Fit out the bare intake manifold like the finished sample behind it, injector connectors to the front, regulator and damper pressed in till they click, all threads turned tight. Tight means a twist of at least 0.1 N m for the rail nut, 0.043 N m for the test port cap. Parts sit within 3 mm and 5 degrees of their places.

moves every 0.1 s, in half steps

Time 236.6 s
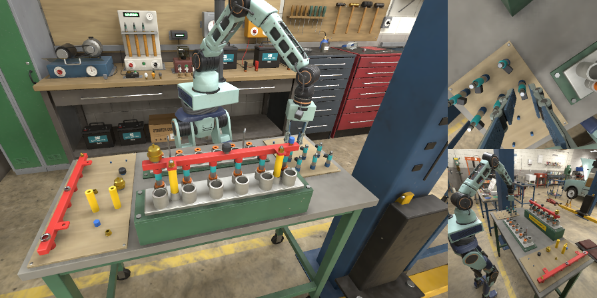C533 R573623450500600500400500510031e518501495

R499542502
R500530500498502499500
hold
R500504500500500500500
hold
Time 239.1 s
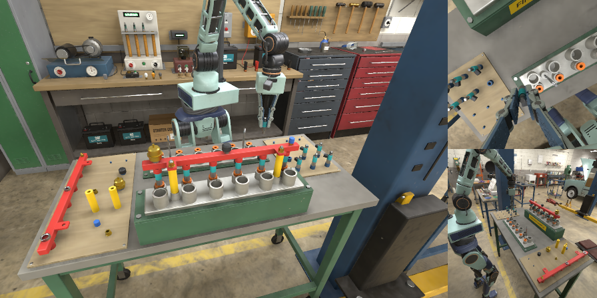C533 R539597453501600499400501500015e495482511

R410454504502492501500
R405460504502492501500
R401480505501494503500
R396502505501494503500
R398516506500492500500
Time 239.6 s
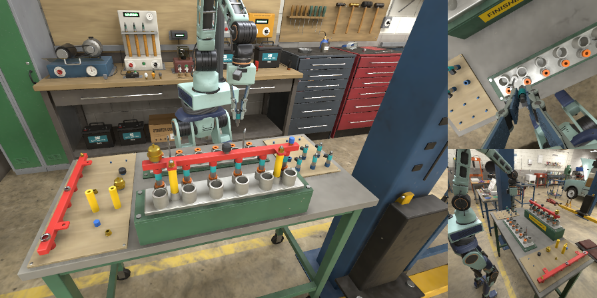C533 R512592454501600500400501493015e485476523

R400522506500492500500
R401526505501492503500
R400528500501492503500
R401528494499494502500
R401528489499494502500
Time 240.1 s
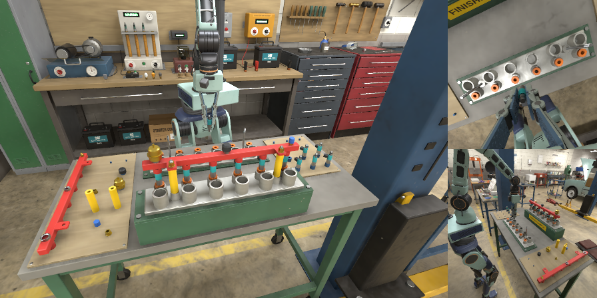C533 R484599455501600500401501486015e479475524

R403528479499492502500
R406528472500492500500
R405528468500492500500
R405528468499494502500
R406526466499494502500e459524457
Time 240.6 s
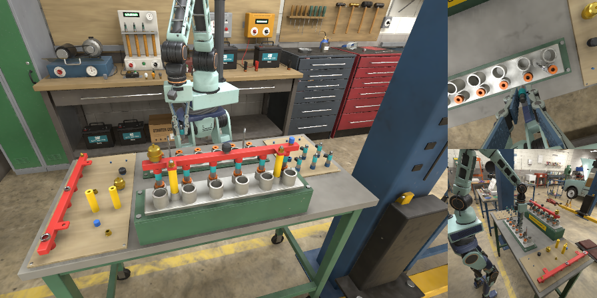C533 R461607448501600500402501480015e471479513

R408526466499492502500
R415526469499492502500
R431526474
R455526484497498501500
R475524492
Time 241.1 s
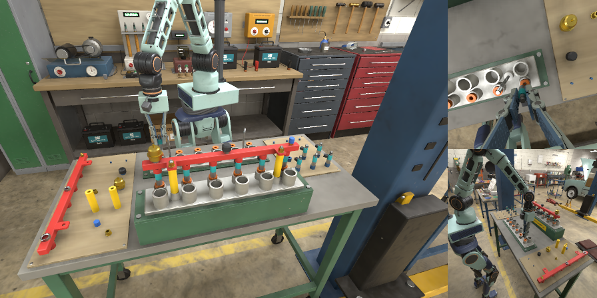C533 R440614441501600500403501475015e461486503

R491514496
hold
hold
hold
R500502500
R499504502
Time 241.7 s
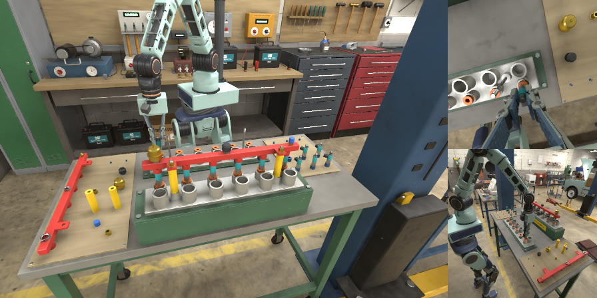C533 R438616440500600500403500474015e460487501

R497506503
R497508501
R500510500
R500510500
R500508500
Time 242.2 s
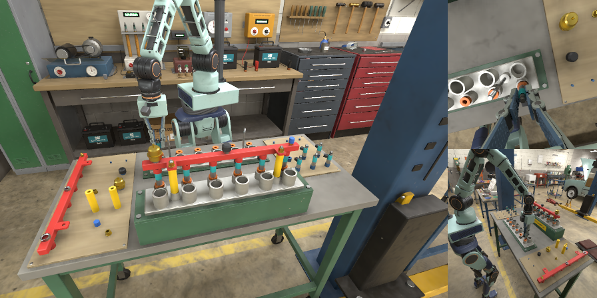C533 R438618441500600500403500474015e460488500

R500508500
R500510500
R500510500
R500508500
R502508501
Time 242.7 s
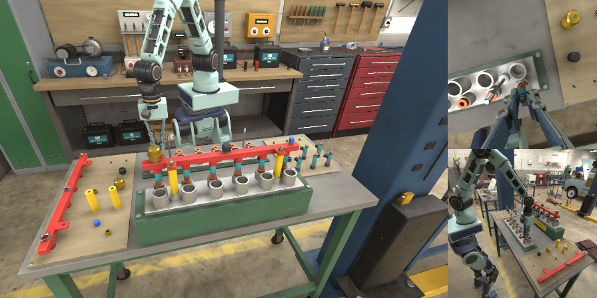C533 R438621440500600500403500474015e459489499

R500508500500502500512
R500504500
hold
hold
hold
hold
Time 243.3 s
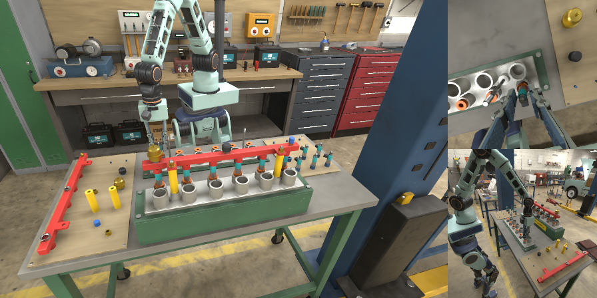C533 R438622441500600500403500475027e459489498

hold
hold
R500476500
R500454500
R500446500
R503446499502498501503
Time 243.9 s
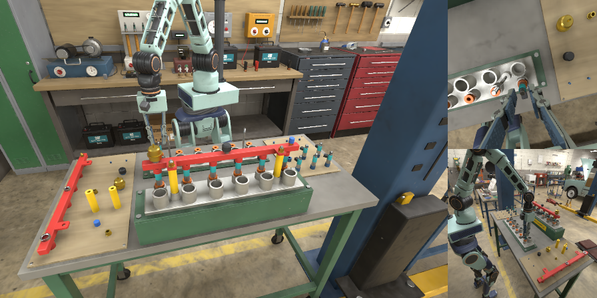C533 R438612441500600499403500475027e461486503

R519436501502496501500
R543432505500494500500
R572446508500492500500
R591468511500492500500
R598486510501492498500
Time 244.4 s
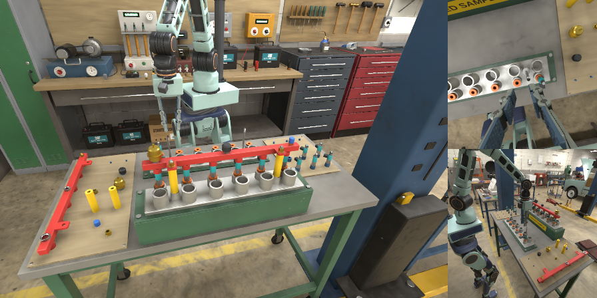C533 R455599442500600499405500469030e469480513

R604496510503492499500
R604500510502492501500
R601500511500492500500
R605500513501492498500
R603500512501492498500
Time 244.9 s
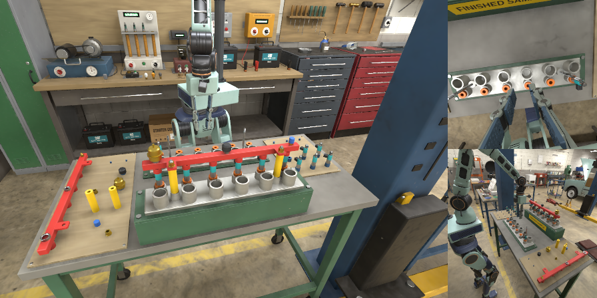C533 R484599445499600500408500462030e477478516

R604500510501490498500
R602500509501490498500
R604500510499492497500
R601500511498492499500
R603500512500492500500
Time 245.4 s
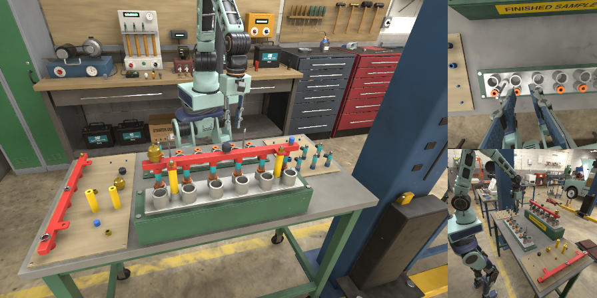C533 R510599448499600500411499455030e484479515

R604504510501492498500
R601510511501492498500e527514472
R603516512501490498500
R603520512501492498500
R603520512498492499500
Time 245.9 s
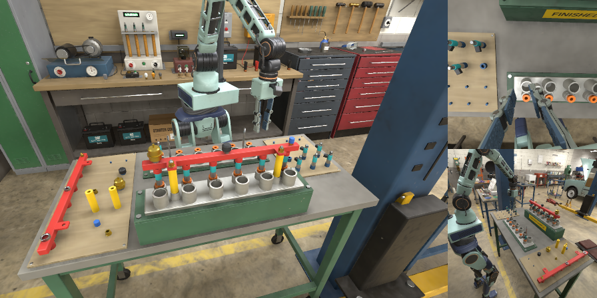C533 R541602451499600501415500447030e494483507

R603520512498492499500
R601520511499490497500
R602522509501490498500
R599520511500492500500
R601520511498492499500
